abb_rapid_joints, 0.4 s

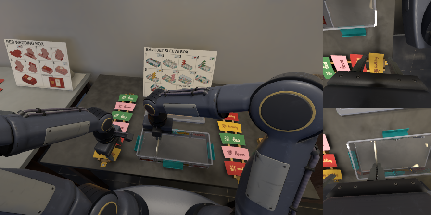R joints -39 38 10 101 -23 59 61, 351 65 103, 0 -1 -100, 1 -100 1, 2. L joints -10 0 -9 136 -28 48 -78, 276 241 78, 0 0 -100, -99 14 0, 62. Torso joints 444. Base. Camera 49 12 655, 65 9 -76, 13 -99 0
T_ROB_R: MoveAbsJ [-38.5,38.3,9.6,100.6,-23.2,59.2,61.5], vmax, fine, tool0;
T_ROB_R: g_MoveTo 1.9;
T_ROB_L: MoveAbsJ [-9.6,-0.2,-9.3,136.4,-28.1,47.6,-77.8], vmax, fine, tool0;
T_ROB_L: g_MoveTo 62.4;
Set_torso [444.1];
Set_base [0.0,0.0,0.0];

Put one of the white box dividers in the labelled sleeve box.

T_ROB_R: MoveAbsJ [-38.9,38.8,9.6,100.1,-23.1,59.2,61.7], vmax, fine, tool0;
T_ROB_R: g_MoveTo 0.0;
T_ROB_L: MoveAbsJ [-9.6,-0.2,-9.3,136.3,-28.0,47.6,-77.9], vmax, fine, tool0;
Set_base [0.1,0.1,0.0];
